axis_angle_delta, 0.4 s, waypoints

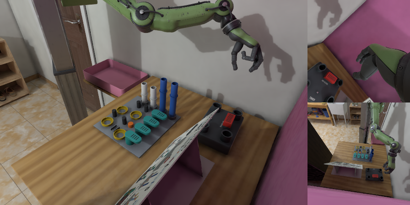R 509 -707 327, -22 -32 -92, 61 -78 13, 39, tips 15 20 124, 24 74 125, 6 74 125, -10 40 66. Base. Camera -63 -1158 662, 33 72 -61, 91 -41 0

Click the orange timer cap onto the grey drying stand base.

position: -1.5 -3.1 -7.4; rotation: -0.55 -0.41 0.73 21.2; gripper: 3.9; thumb: 0.0 0.0 0.0; index: 0.0 0.0 0.0; middle: 0.0 0.0 0.0; ring: 0.0 0.0 0.0
base: 0.0 0.0 0.0
